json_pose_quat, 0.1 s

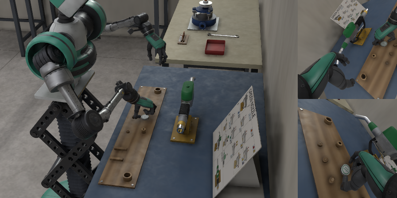R 324 70 818, 1 0 -100, 78 62 1, 28, tips 16 17 107, 16 77 108, 6 44 74, -10 40 66, -22 39 59. L 333 317 1002, -1 3 -100, -88 48 2, 52, tips 15 -13 124, 24 -81 125, 6 -81 125, -10 -40 66, -21 -39 60. Base. Camera 731 -1568 1969, -19 83 -53, 98 21 -3
{"right": {"position": [0.324, 0.070, 0.818], "rotation": [0.007, 0.433, 0.901, 0.001], "gripper": 0.028, "thumb": [0.016, 0.017, 0.107], "index": [0.016, 0.077, 0.108], "middle": [0.006, 0.044, 0.074], "ring": [-0.010, 0.040, 0.066], "little": [-0.022, 0.039, 0.059]}, "left": {"position": [0.333, 0.317, 1.002], "rotation": [0.003, -0.510, 0.860, 0.013], "gripper": 0.052, "thumb": [0.015, -0.013, 0.124], "index": [0.024, -0.081, 0.125], "middle": [0.006, -0.081, 0.125], "ring": [-0.010, -0.040, 0.066], "little": [-0.021, -0.039, 0.060]}, "base": [0.000, 0.000, 0.000]}

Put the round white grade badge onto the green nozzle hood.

{"right": {"position": [0.326, 0.070, 0.815], "rotation": [0.005, 0.437, 0.899, 0.005], "thumb": [0.017, 0.017, 0.107], "middle": [0.006, 0.044, 0.075], "ring": [-0.010, 0.040, 0.067], "little": [-0.021, 0.039, 0.059]}, "left": {"gripper": 0.053, "thumb": [0.015, -0.014, 0.124], "index": [0.024, -0.080, 0.125]}}
